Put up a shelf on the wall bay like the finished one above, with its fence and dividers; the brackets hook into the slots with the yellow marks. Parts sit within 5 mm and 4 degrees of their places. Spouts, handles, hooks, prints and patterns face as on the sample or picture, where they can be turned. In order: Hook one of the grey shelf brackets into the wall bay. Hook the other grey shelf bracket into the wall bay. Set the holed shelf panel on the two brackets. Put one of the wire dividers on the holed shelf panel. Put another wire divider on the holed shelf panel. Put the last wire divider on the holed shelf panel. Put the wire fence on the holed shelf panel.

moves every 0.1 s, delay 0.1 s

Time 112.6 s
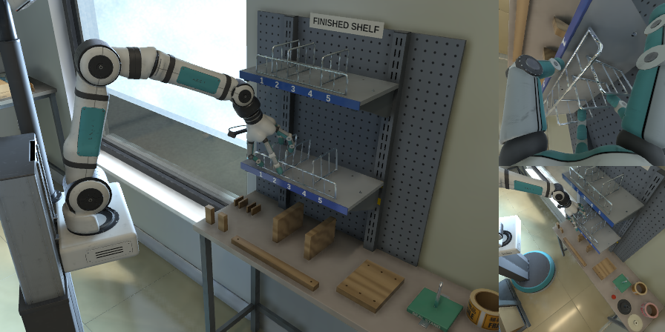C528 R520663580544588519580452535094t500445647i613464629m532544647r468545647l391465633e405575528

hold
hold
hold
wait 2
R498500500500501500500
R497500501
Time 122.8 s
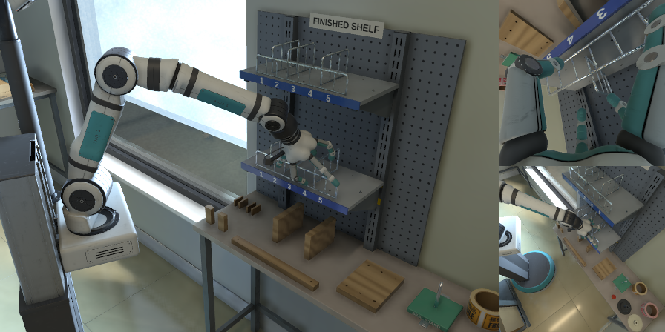C528 R546659548552579533554440559100t500442647i613464629m534547647r466547647l391465633e416577521

R470498469t500489500m507509500r493509500
R469499469
R475500476
R483500484
R491500492
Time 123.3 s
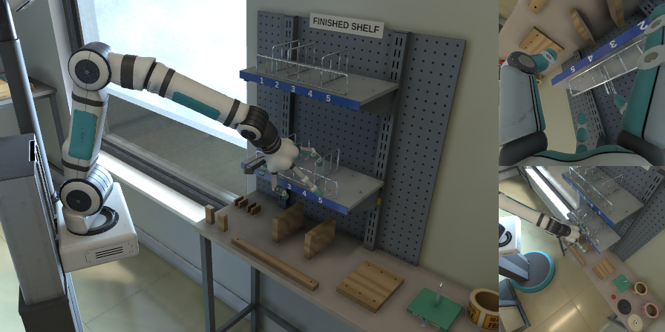C528 R532659533552579533554439558124t500430647i613464629m541556647r459556647l391465633e404574518

hold
hold
hold
R500499499
hold
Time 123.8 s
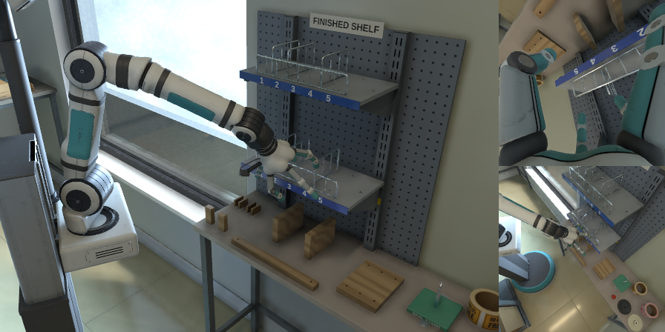C528 R531659532552579533554440558124t500429647i613464629m541556647r459557647l391465633e403574518

R499499499
hold
hold
hold
hold
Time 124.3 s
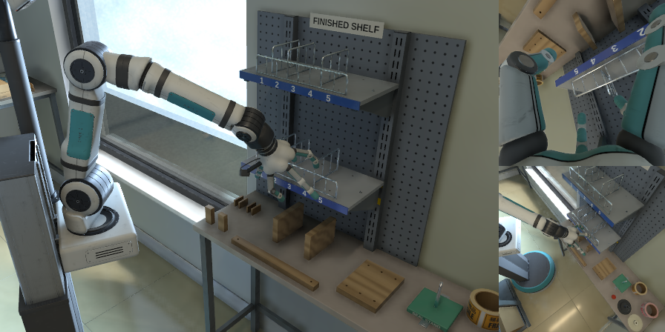C528 R531659532552579533554440558124t500429647i613464629m541556647r459557647l391465633e403574518

hold
hold
hold
hold
hold
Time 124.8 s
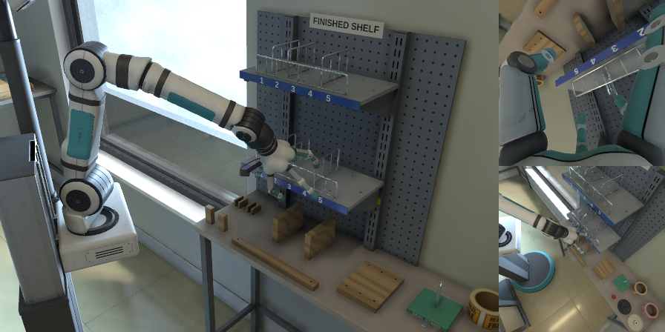C528 R531659532552579533554440559124t500429647i613464629m541556647r459557647l391465633e403574518

done
